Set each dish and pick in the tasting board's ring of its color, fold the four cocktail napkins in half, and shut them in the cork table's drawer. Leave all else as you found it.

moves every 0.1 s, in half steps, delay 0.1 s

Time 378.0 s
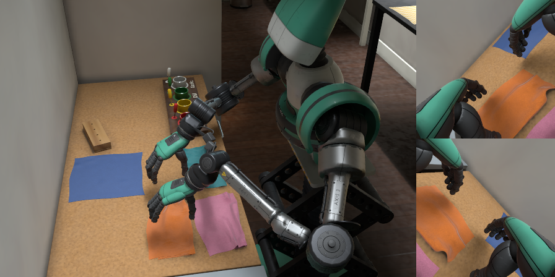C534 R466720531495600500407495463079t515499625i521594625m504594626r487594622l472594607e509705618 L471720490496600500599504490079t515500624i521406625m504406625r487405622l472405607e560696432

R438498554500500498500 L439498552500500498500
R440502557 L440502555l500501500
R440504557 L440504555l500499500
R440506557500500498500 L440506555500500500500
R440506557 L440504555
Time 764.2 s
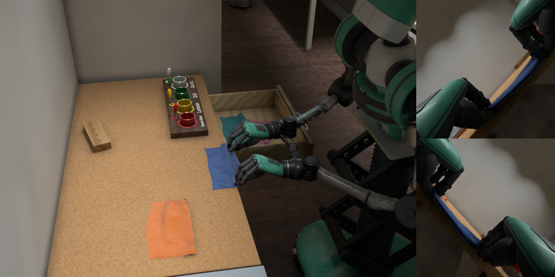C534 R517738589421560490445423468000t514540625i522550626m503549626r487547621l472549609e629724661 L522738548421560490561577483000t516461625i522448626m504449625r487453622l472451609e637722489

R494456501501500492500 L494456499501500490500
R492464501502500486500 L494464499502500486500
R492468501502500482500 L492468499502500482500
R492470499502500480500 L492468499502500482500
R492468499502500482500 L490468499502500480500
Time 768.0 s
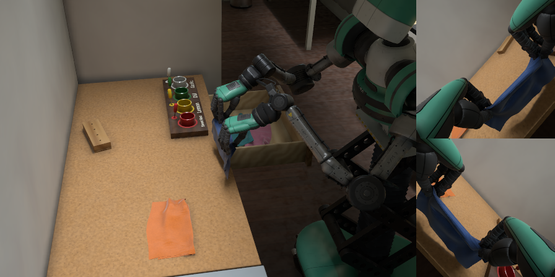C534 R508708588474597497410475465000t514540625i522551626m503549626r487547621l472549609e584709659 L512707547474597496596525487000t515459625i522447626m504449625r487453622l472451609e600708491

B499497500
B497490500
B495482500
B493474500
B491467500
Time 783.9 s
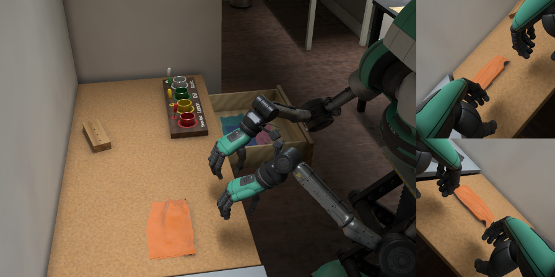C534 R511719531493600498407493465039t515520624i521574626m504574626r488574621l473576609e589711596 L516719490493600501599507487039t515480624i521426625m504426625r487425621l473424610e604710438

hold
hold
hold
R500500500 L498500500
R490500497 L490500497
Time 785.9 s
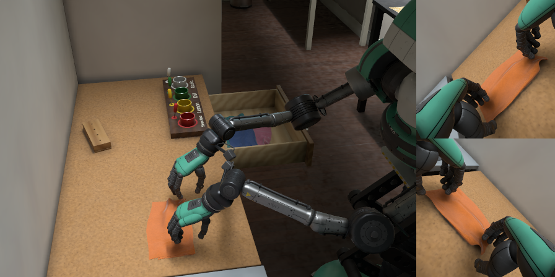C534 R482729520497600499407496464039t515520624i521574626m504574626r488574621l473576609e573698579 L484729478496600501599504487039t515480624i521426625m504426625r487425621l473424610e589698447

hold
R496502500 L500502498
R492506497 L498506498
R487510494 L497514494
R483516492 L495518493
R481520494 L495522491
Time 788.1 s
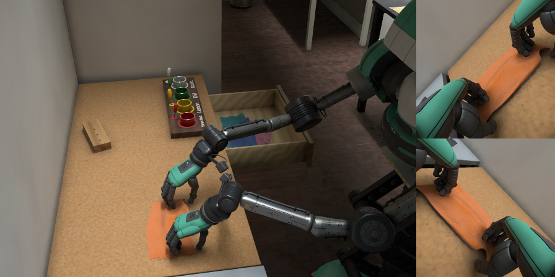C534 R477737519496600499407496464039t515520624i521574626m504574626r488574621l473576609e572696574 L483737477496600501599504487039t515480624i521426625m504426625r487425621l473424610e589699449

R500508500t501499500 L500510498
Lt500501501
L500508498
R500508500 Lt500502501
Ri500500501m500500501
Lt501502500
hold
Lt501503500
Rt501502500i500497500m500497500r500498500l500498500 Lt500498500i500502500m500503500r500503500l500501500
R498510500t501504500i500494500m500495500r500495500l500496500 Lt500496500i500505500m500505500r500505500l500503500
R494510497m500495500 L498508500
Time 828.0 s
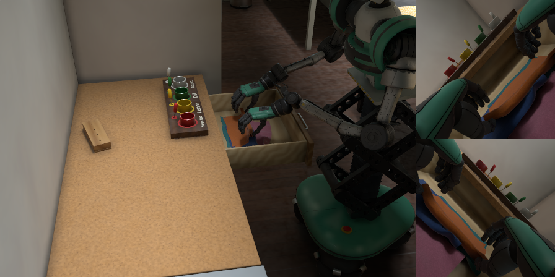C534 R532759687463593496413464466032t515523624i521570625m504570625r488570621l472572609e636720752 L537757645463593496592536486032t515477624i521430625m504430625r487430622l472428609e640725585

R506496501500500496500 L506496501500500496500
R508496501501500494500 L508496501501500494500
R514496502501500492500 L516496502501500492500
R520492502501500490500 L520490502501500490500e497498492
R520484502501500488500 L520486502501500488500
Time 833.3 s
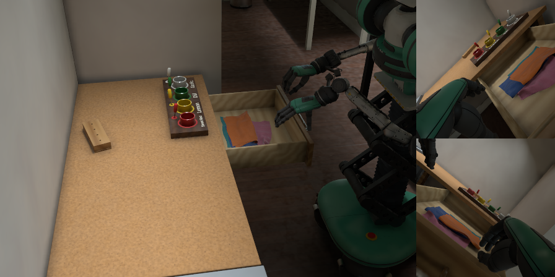C534 R582738691447584486419445478005t515536624i521557625m504555625r488555622l472553610e699705749 L573729610479598502597521490096t515512623i521394624m504394626r487393622l472396602e669719557

R527522511493502525500t500504500i500495500 L520496450501498512500e555472456
R521526508493502525500t500504500i500496500 L522496450501498512500
R515536506493500525500t500504500 L520498450501498512500
R510540503493500525500t500502499i500498499 L520500450501498510500
R508542501493500525500t501508497i500494498m500498499 L520500450501498510500
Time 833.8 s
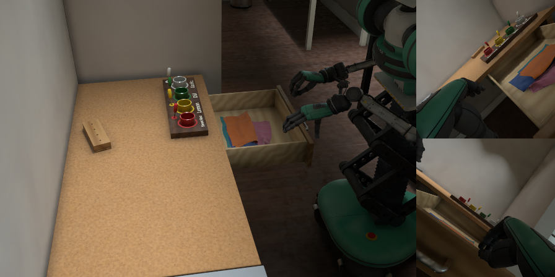C534 R588744694430569482433428483000t515540624i521552626m504551625r488551622l472553610e717706724 L578728597470595503595530492096t515512623i521394624m504394626r487393622l472396602e683712546

R504540500493500525500t501509497i500493498m500497499 L522500450501498510500
R502544498493500523500t500504499i500496499m500499499e477526453 L522500450501498510500
R498546500495500524500e468530478 L519500452501498510500
R494546499496500520500e464530494 L517500460499498508500
R492542499496500516500i499497499e463528504 L514502467499500506500
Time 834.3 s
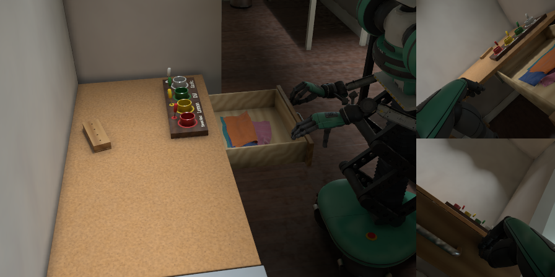C534 R589755694417552479450415487000t515541624i522551626m504550625r488551621l472553610e714712708 L583728585461592503592539494096t515512623i521394624m504394626r487393622l472396602e698702541

R492530499497500510500m500499500e473520509 L509500477499500506500
R494520499497500506500e481514510 L506500485
hold
hold
R500500502500500500500
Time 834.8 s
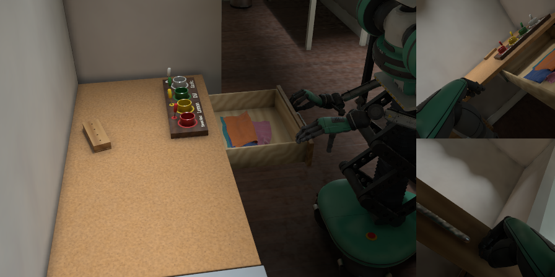C534 R587761694413544478457410489000t515541624i521551626m504550625r488551621l472553610e708717709 L585728579458591503590542494096t515512623i521394624m504394626r487393622l472396602e705699541

hold
hold
R498498500
R496498500e497500512
R492498499e494502517
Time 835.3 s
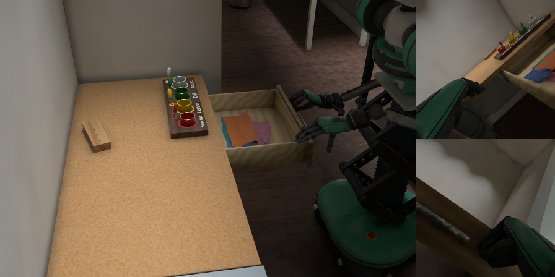C534 R587761694413544478457410489000t515541624i521551626m504550625r488551621l472553610e708717710 L585728579458591503590542494096t515512623i521394624m504394626r487393622l472396602e705699541

R488500499e490504517
R484500496e487508513
R478500496e485508512
R470500495t501504499e478512516
R460502496e470516521
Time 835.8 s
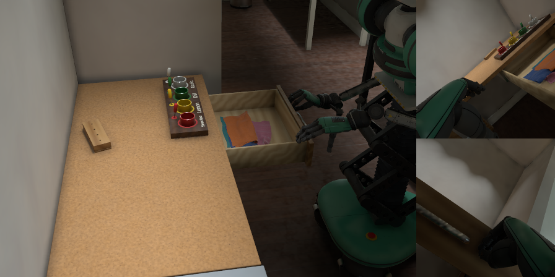C534 R584761693413544478458410489000t514539625i521548625m504548624r488550621l472553610e705718714 L586728579457590503590543494096t515512623i521394624m504394626r487393622l472396602e705699541

R452504495t501505498i501501500e463518522
R446504494t501505498e457520521
R445504492e456520519
R445504492t501504498
R443504492i500502501
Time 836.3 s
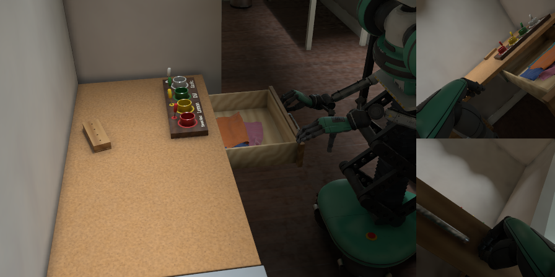C534 R575761692413543478458410489000t514539624i521548624m504547624r488550621l472553610e698721718 L586728579458591503590543494096t515512623i521394624m504394626r487393622l472396602e705699541

R443502492
R443502492
R443502492
R441504491
R443504492t500504499
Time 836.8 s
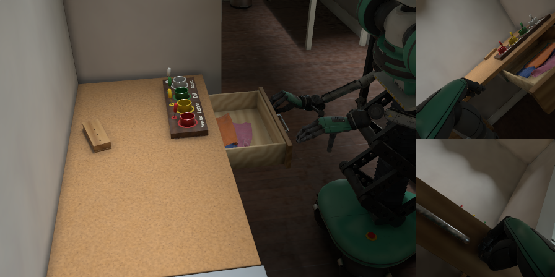C534 R563761690413544478458410489000t514538624i521547624m504547624r488550621l472553610e689725718 L586728579458591503590543494096t515512623i521394624m504394626r487393622l472396602e705699541

R443504492i501503501
R443502492
R443502492
R443504492
R443504492
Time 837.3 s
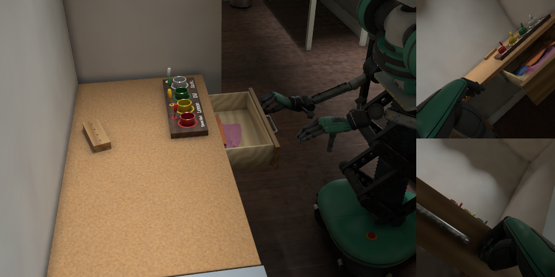C534 R552761689413544478458410489000t514538624i521547624m504547623r488549621l472553610e679728717 L586728579458591503590543494096t515512623i521394624m504394626r487393622l472396602e705699541

R443504492
R443502492
R443502492t500504499
R443504492i501504501
R443504492
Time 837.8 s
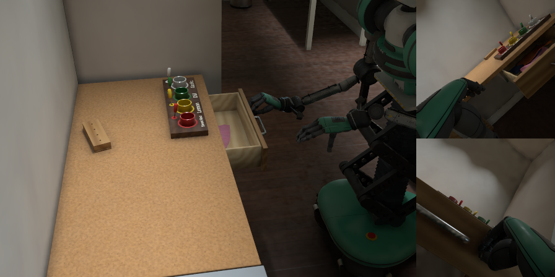C534 R539761687413544478458410490000t514538624i521547624m504547623r488549621l472553610e666730715 L586728579458591503590543494096t515512623i521394624m504394626r487393622l472396602e705699541

R445504492
R449502492
R456502493
R462502494502498500500
R470502495
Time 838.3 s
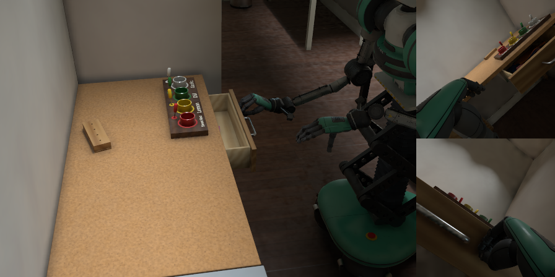C534 R530761686413544478458410490000t514539624i522548624m504547623r488549621l472553610e658729713 L586728579458591503590543494096t515512623i521394624m504394626r487393622l472396602e705699541

R478502496
hold
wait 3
B501500500
B503500500
Rt500503499 B505500500
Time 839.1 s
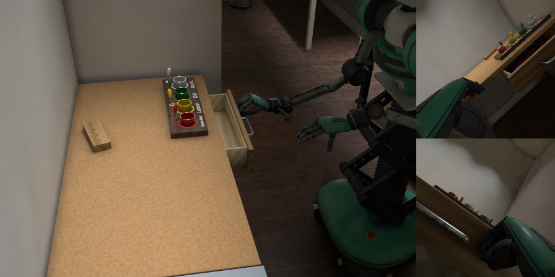C534 R528761686413543478458410489000t514539624i522548624m504547623r488549621l472553610e655729713 L586728579458591503590543494096t515512623i521394624m504394626r487393622l472396602e705699541

B507500500
B509500500
B510500500
B510500500
R488502499 B510501500
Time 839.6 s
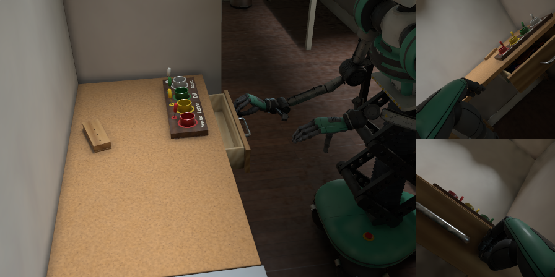C534 R525761685413543478458410489000t514538624i522547624m504547623r488549621l472553610e651729713 L582728579458590503590543494096t515512623i521394624m504394626r487393622l472396602e701699540

B511501500
B511500500
B511500500
B510500500
B509500500
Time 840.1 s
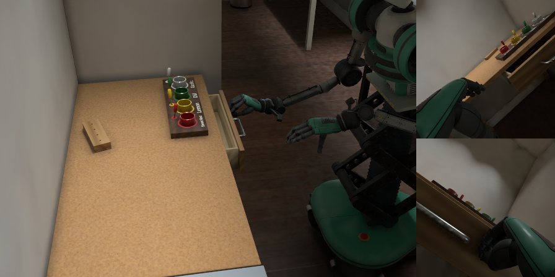C534 R519761684413543478458410489000t514538624i522547624m504547623r488549621l472553610e646729712 L577728578458591503590542494096t515512623i521394624m504394626r487393622l472396602e696699539

B508500500
B507500500
B505500500
B503500500
hold
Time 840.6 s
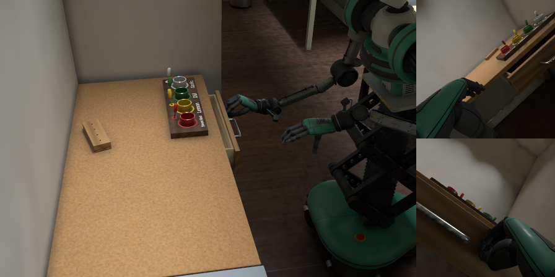C534 R516761684413543478458410488000t514538624i522547624m504547623r488549621l472553610e642729711 L573728578458591503590542494096t515512623i521394624m504394626r487393622l472396602e692699539

B502500500
B503500500
B506500500
B508500500
B510500500
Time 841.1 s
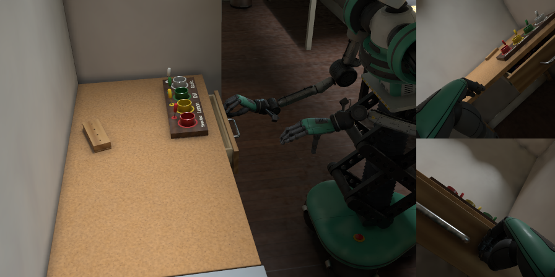C534 R514761684413543478458410489000t514538624i522547624m504546623r488549621l472553610e641729711 L572728578457590503590543494096t515512623i521394624m504394626r487393622l472396602e691699539

B510500500
B510501500
B508501500
B506500500
B503500500
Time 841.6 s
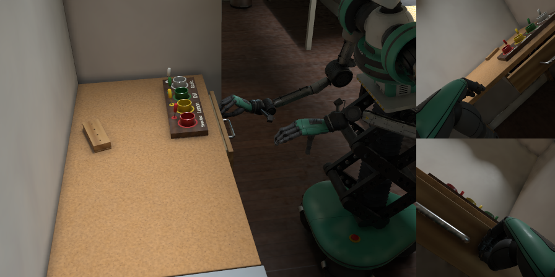C534 R510761683413543478458410489000t514538624i522547624m504546623r488549621l472553610e636729710 L567728577458591503590542494096t515512623i521394624m504394626r487393622l472396602e686699538

hold
hold
hold
hold
R498502500
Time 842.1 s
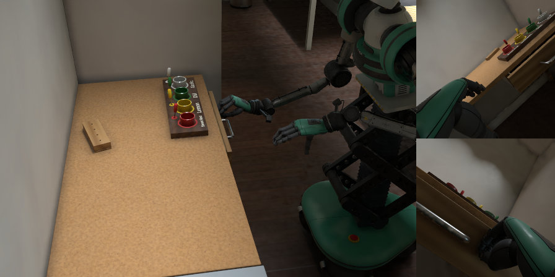C534 R509761683413543478458410489000t514538624i522548624m504547623r488549621l472553610e635729710 L566728577458591503590543494096t515512623i521394624m504394626r487393622l472396602e685699538

R494502499
R490500499
R484500498t500503499i500502501
R482500498
R500502500
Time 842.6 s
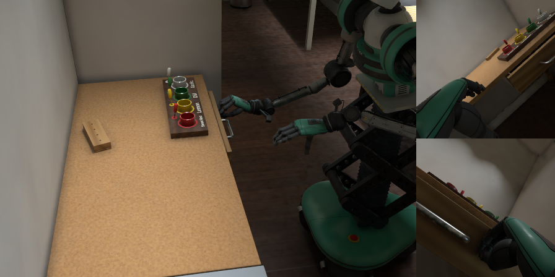C534 R508761683413544478458410488000t514538624i522547624m504547623r488549621l472553610e635729710 L566728577458590503590543494096t515512623i521394624m504394626r487393622l472396602e685699538

hold
hold
Rt500503499
hold
Rt501503499
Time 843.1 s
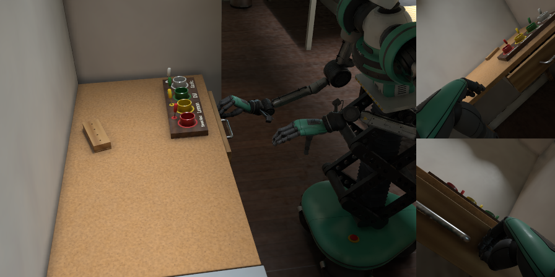C534 R509761683413544478458410488000t514540623i522550625m504549624r488550621l472553610e635729710 L566728577458591503590542494096t515512623i521394624m504394626r487393622l472396602e685699538

R498498500
R496498500
R492498499i499500500
R488500499t501503499
R486500498
R484500498
R480502498t501504499i501502501
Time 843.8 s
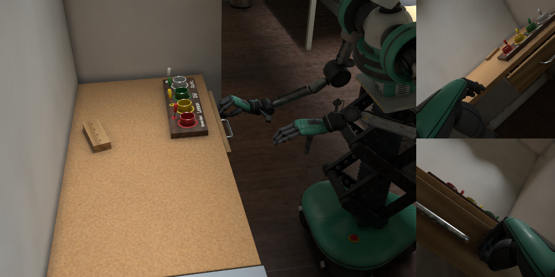C534 R508761683413543478458410489000t514539623i521547624m504547623r488549621l472553610e634729710 L566728577458591503590543494096t515512623i521394624m504394626r487393622l472396602e685699538

R478502498
R478502498
R480502498
R480502498
R480502498i500503501
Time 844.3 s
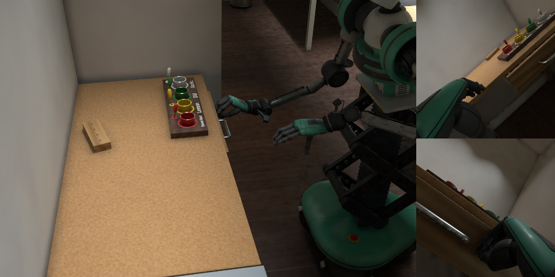C534 R506761682413543478458410489000t514538624i521547624m504547623r488549621l472553610e632729710 L566728577458591503590543494096t515512623i521394624m504394626r487393622l472396602e685699538

R478502498
R478502498
R480502498t500504499i501504501
R480502498
R480502498
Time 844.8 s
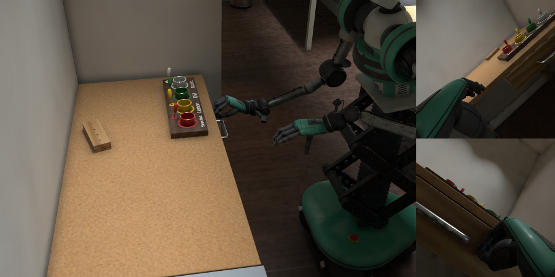C534 R503761682413543478458410489000t514538624i521547624m504547623r488549621l472553610e629728709 L566728577458591503590543494096t515512623i521394624m504394626r487393622l472396602e685699538

R478502498
R480502498
R480502496
R480502496
R478502496
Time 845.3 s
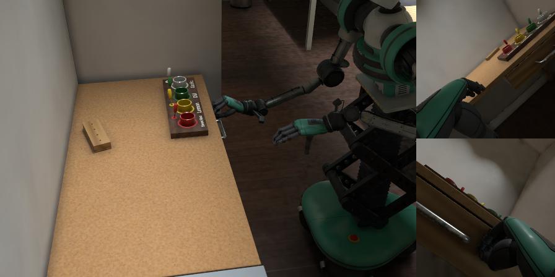C534 R501761682413543478458410489000t514538624i521548623m504546623r488549620l472553610e627727708 L566728577458591503590543494096t515512623i521394624m504394626r487393622l472396602e685699538

R478502498
R480502498
R480502498
R480502496
R478502496
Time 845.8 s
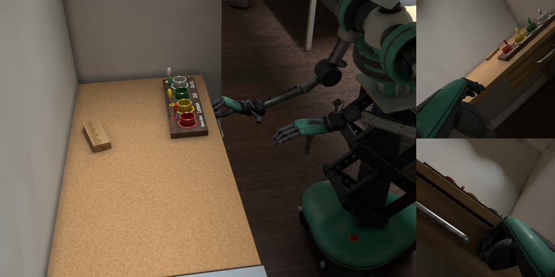C534 R498761681413543478458410489000t514538624i521547623m504546623r488548620l472553610e624727708 L566728577458591503590543494096t515512623i521394624m504394626r487393622l472396602e685699538

R476502495
R496504500
hold
hold
Rt500503499
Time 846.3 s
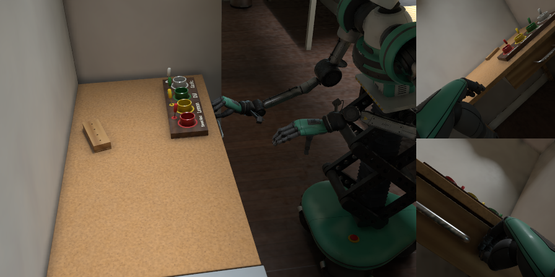C534 R499761681413543478458410489000t514539624i522548624m504547623r488549621l472553610e624727708 L566728577458591503590542494096t515512623i521394624m504394626r487393622l472396602e685699538

hold
hold
R500500498
R510500501t500495501i501510504m499510504r499508503l498507501
R528498503500500498500t499473503i503529505m499533506r498530505l496527502
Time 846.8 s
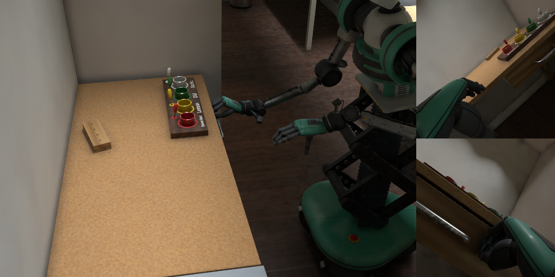C534 R499761681413544478458410489000t514539623i522550624m504548624r488550621l472553610e625727708 L566728577458591503590542494096t515512623i521394624m504394626r487393622l472396602e685699538

R545496507t500452500i502548501m500552502r499544503l498541497
R555496510500500498500t501456498i500543498m501543499r500543499l501537494
R557496510500500498500t501470496i497532495m501526497r502527497l502523493
R557496510500500496500t501487497m500513497r501514497l503512495
R557494510r501508498l502506497
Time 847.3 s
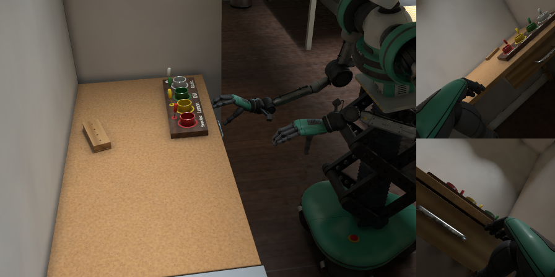C534 R511760683414546478456411488096t514489623i522603625m504601627r487601624l471598605e637729711 L566728577458591503590542494096t515512623i521394624m504394626r487393622l472396602e685699538

R555488514500500498500t501499500m500504499r500505498l501505497
R553486516500500496500
R549482516501500490500t500501501i500499501
R545480515504500484500
R542476517504500482500
